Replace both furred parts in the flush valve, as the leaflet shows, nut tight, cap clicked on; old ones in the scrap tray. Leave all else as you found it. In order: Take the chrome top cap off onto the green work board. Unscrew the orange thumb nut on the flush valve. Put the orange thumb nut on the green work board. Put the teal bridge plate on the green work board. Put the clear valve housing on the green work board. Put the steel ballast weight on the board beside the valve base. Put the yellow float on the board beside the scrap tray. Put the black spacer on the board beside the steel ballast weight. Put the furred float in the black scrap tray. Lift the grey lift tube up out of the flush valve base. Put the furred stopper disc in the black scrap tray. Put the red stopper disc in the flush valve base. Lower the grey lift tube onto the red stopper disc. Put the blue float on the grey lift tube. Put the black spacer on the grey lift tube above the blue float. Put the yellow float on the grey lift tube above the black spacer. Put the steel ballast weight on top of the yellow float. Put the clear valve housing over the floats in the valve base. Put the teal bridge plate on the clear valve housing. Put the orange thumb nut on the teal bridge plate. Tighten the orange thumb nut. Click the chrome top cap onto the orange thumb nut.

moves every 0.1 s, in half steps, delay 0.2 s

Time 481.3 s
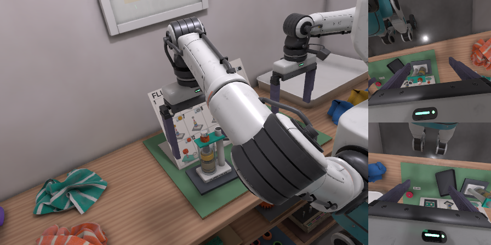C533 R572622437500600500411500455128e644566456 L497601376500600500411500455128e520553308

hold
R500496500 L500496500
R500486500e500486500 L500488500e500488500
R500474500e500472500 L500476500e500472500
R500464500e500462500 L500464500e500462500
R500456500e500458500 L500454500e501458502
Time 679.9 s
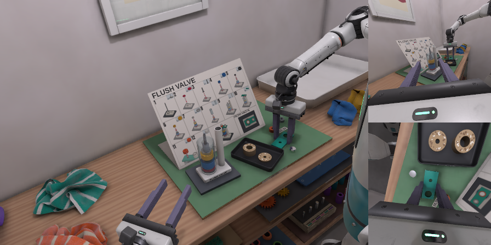C533 R572666450500600500428501570042e638570472 L477626369542500591591500458060e498594260

R486440494500506500500
R472422487500508500500e484472500
R452420478500508500500e457464502
R437430468500510500500
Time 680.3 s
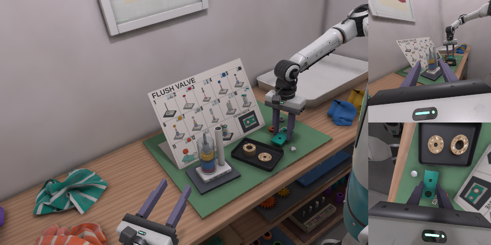C533 R570656449500600500431500572042e637567472 L477625369542500591591500458060e498594260

R426438464500510500500
R423440463500510500500
R423440463500510500500
R423442461500510500500
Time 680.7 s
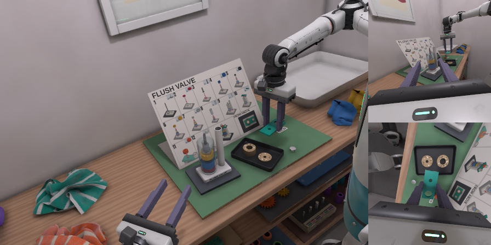C533 R555641442500600500436500577042e621560471 L477626369542500591591500458060e498594260

R421442462501510502500e422466474
R421442464501510502500e427462468
R423442463500510500500
R423444463500510500500
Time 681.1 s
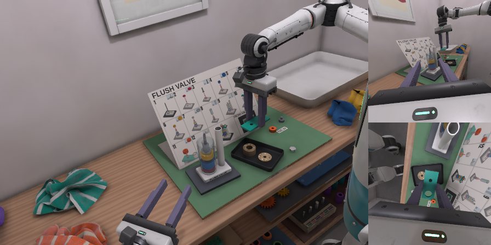C533 R538628434500600500442500582042e603552466 L477626369542500591591500458060e498594260

R421446462501508502500
R419450460501508502500
R417456461501510502500
R417464461501510502500
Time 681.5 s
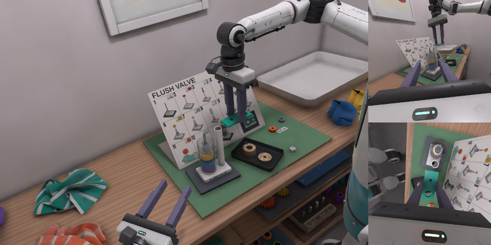C533 R521616425501600500448500586042e587547456 L477626369541500591591500459060e498594260

R431492467501508502500
R450522476501508502500
R472536489
R489536497499504502500
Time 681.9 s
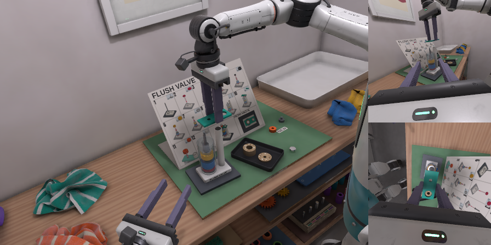C533 R504612417501600500455500589042e574547444 L477626369541500591591500459060e498594260

R498522499
R500508500500500500500
R500500500
hold
